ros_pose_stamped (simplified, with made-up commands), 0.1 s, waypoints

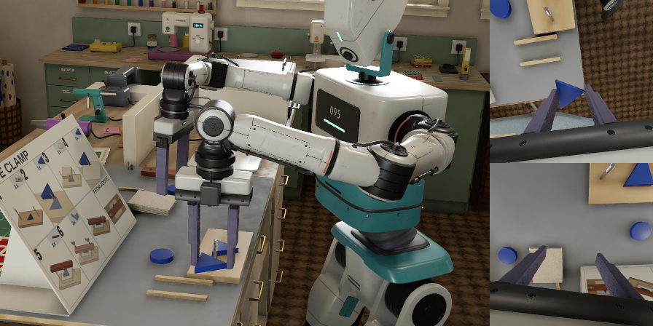R 512 -120 136, 4 -2 -100, 64 76 1, 101. L 560 319 158, 0 0 -100, -87 50 0, 53. Base. Camera 923 1342 732, -36 -87 -34, -93 37 3
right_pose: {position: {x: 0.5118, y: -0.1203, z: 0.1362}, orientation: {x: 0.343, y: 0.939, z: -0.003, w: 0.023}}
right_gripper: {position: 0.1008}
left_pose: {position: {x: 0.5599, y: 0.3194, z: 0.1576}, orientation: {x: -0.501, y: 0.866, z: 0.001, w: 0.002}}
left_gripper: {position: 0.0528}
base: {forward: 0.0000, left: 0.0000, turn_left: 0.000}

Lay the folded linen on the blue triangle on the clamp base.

right_pose: {position: {x: 0.5294, y: -0.2065, z: 0.1078}, orientation: {x: 0.280, y: 0.959, z: -0.008, w: 0.034}}
right_gripper: {position: 0.1068}
left_pose: {position: {x: 0.5596, y: 0.3199, z: 0.1578}, orientation: {x: -0.500, y: 0.866, z: -0.001, w: 0.002}}
left_gripper: {position: 0.0469}
